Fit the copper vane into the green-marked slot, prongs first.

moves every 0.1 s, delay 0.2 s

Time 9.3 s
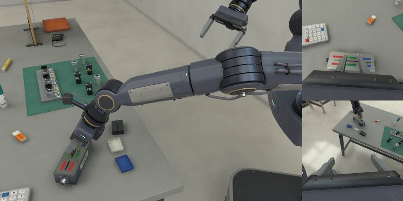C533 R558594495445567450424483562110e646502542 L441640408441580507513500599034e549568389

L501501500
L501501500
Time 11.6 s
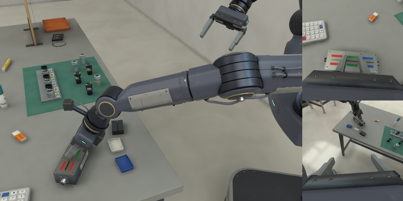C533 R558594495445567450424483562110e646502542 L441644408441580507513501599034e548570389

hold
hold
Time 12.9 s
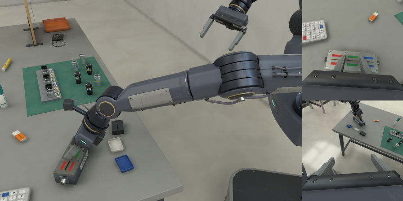C533 R558594495445567450424483562110e646502542 L441643408441580507513500599041e549568388

L515470498e510470492
L519468498e514466491
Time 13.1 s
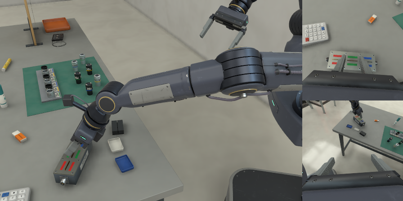C533 R558594495445567450424483562110e646502542 L443638408440580507513501599041e551563387

L521469498e515467491
L521474498
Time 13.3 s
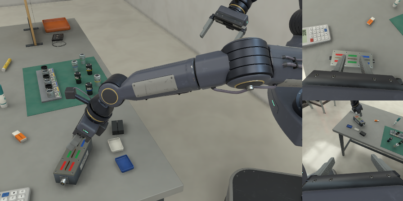C533 R558594495445567450424483562110e646502542 L446632407440580507513501599041e554555385

L517481499
L513487499
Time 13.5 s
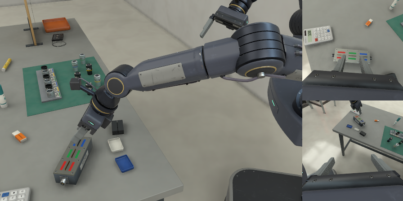C533 R558594495445567450424483562110e646501542 L451625406440580507513501599041e557548383

L507492499
hold
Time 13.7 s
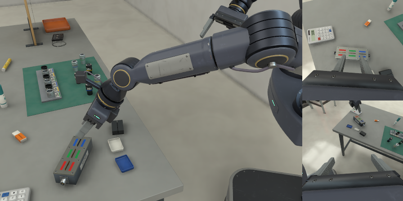C533 R558594495445567450424483562110e646502542 L454622406440580507513501599041e560545382

hold
hold
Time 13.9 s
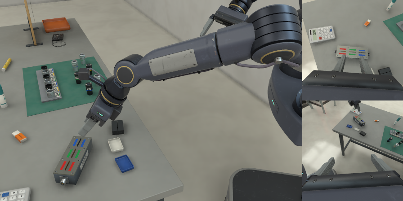C533 R558594495445567450424483562110e645502542 L455620406440580507513501599041e560544381

hold
hold
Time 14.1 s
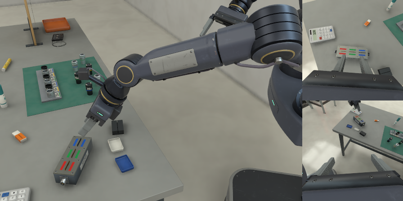C533 R558594495445567450424483562110e645501542 L455621406441580507513501599041e560545381

L501499501
hold
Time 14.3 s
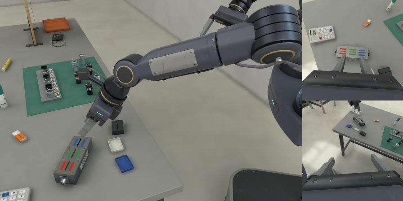C533 R558594495445567450424483562110e646501542 L455621406441580507513501599041e560545381

L501499501
hold
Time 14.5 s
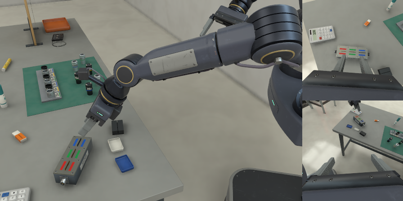C533 R558594495445567450424483562110e646501542 L455621406441580507513500599041e560545381

hold
hold
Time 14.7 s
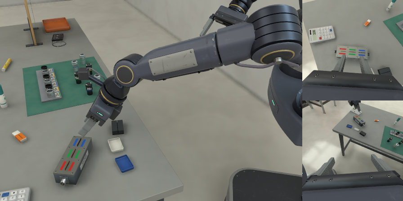C533 R558594495445567450424483562110e646501542 L455621406441580507513500599041e560545382

done
